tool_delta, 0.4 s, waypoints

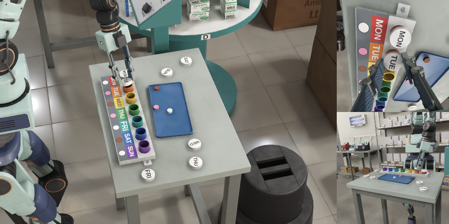R -167 1262 1433, 19 96 -23, 76 0 65, 39. Camera 1329, -1 71 71, 100 1 0

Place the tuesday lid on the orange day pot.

R494500505501501500492
